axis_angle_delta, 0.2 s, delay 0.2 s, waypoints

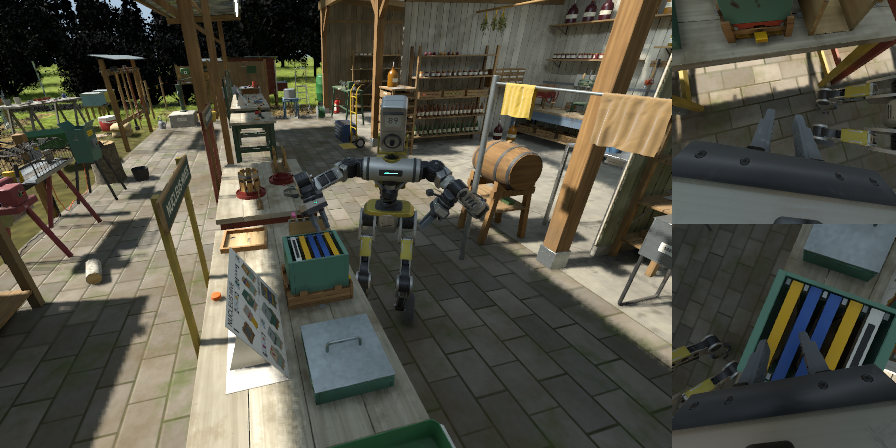R 587 -255 274, 24 43 -87, 86 -50 -1, 42. L 455 150 251, 0 -58 -81, -100 0 0, 26. Base. Camera 1743 12 901, -87 -16 -46, -17 98 -1

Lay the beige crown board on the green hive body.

right position: 0.0 -0.1 0.0; rotation: 0.54 -0.76 -0.36 0.1
left position: 0.0 -0.1 0.0; rotation: 0.96 -0.09 -0.28 0.3
base: -0.1 0.0 -12.4
